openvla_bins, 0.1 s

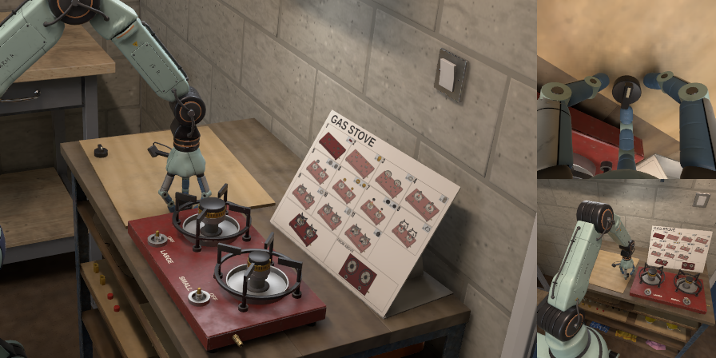R -197 59 1962, -7 89 46, 83 -21 52, 47, tips 0 -32 147, 28 16 147, -27 16 147. Base. Camera 988, 7 -89 -46

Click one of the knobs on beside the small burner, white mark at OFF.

128 128 128 128 128 128 66 128 128 128 128 128 128 128 128 128 128 128 128
